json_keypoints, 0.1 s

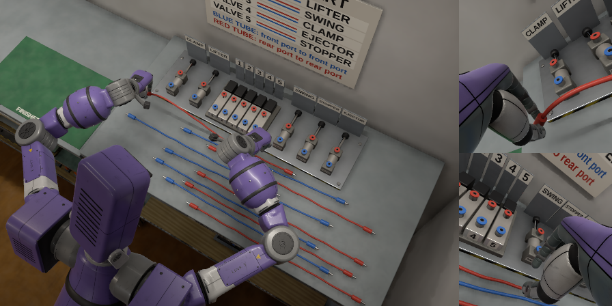R 621 -137 110, 6 -5 -100, 98 -20 7, 12, tips 15 28 124, 15 66 126, 7 43 74, -10 40 66. L 627 299 96, 9 11 -99, -98 -19 -11, 2, tips 12 -34 125, 16 -57 126, 7 -45 63, -10 -44 56. Base. Camera 14 -446 1482, 36 25 -90, 51 -86 -3
{"right": {"points": [614.2, -131.0, 230.1, 605.7, -133.6, 109.3, 636.7, -140.0, 111.5], "thumb": [15.1, 28.0, 124.2], "index": [15.2, 66.4, 125.6], "middle": [6.6, 43.1, 73.9], "ring": [-9.9, 40.1, 65.7]}, "left": {"points": [616.7, 285.8, 214.7, 616.5, 296.5, 94.7, 638.0, 300.7, 97.0], "thumb": [12.2, -33.9, 124.7], "index": [15.8, -57.2, 125.8], "middle": [6.6, -44.7, 63.0], "ring": [-9.9, -43.6, 55.7]}, "base": [0.0, 0.0, 0.000]}

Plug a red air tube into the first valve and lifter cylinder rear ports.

{"right": {"points": [623.1, -127.1, 220.2, 611.7, -148.6, 101.6, 643.0, -153.5, 103.8], "thumb": [15.2, 27.6, 124.2], "index": [15.9, 66.4, 126.2], "middle": [6.5, 43.0, 73.9], "ring": [-9.9, 40.1, 65.8]}, "left": {"points": [625.1, 279.9, 198.6, 623.7, 310.6, 82.2, 643.4, 313.4, 84.4], "thumb": [15.2, -46.9, 120.7], "index": [17.8, -45.2, 121.8], "ring": [-9.9, -43.7, 55.7]}}
